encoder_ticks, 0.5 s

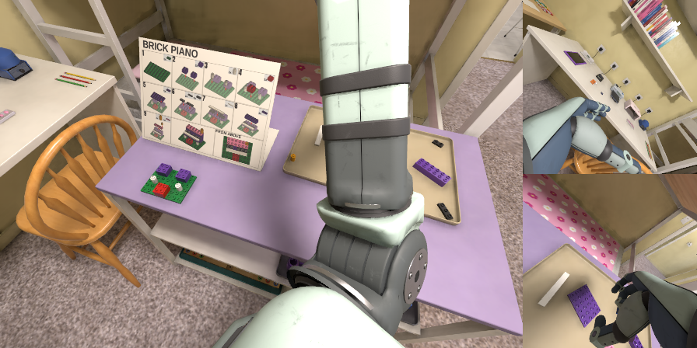R joints 148 17 -67 110 -13 -9 29, 283 -625 149, 2 10 -100, 13 -99 -9, 28, tips 13 12 91, 13 68 91, 5 37 62, -8 34 56. L joints 150 38 -21 142 -67 50 17, 501 260 257, 78 -62 9, -61 -73 31, 81, tips 13 10 103, 18 -89 104, 3 -89 105, -11 -90 102. Torso joints 624. Base. Head -47 53. Camera 103 -55 589, 40 -44 -80, -74 -68 0
3734,2243,1281,3304,1899,1940,2374,28,13,12,91,13,68,91,5,37,62,-8,34,56,3753,2485,1811,3658,1285,2612,2243,81,13,10,103,18,-89,104,3,-89,105,-11,-90,102,624,0,0,2048,1509,2653

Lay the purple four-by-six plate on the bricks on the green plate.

3594,2405,1375,3154,1992,1941,2526,28,13,12,91,13,68,91,5,37,63,-8,34,56,3753,2486,1811,3659,1285,2612,2242,81,13,10,103,18,-89,104,3,-89,105,-11,-90,102,624,0,0,2048,1510,2653
